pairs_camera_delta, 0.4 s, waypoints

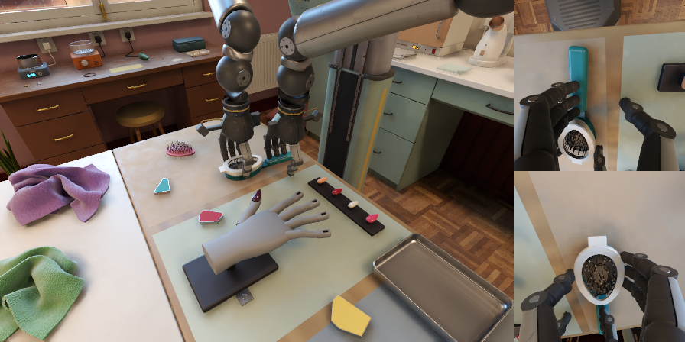R -46 -22 719, 0 78 62, -43 -56 71, 69, tips 0 -44 145, 23 38 146, 0 43 147, -23 40 147. L 71 -28 731, -4 72 70, 42 64 -64, 59, tips 0 40 145, 23 -37 145, 0 -37 146, -23 -37 146. Base. Camera 1252, -3 -79 -61

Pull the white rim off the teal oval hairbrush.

R: position x=-1 y=-7 z=-6 rotation rx=+0.0 ry=+0.4 rz=+0.2 grip=-14 thumb thumb_x=+0 thumb_y=+46 thumb_z=-16 index index_x=+0 index_y=-25 index_z=-5 middle middle_x=+0 middle_y=-31 middle_z=-6 ring ring_x=+0 ring_y=-28 ring_z=-5 | L: position x=+2 y=+12 z=+8 rotation rx=-2.5 ry=-0.4 rz=-1.3 grip=+2 thumb thumb_x=+0 thumb_y=-1 thumb_z=+0 index index_x=+0 index_y=-4 index_z=+3 middle middle_x=+0 middle_y=-4 middle_z=+2 ring ring_x=+0 ring_y=-3 ring_z=+2 | base forward=+0 left=+0 turn_left=+0.0
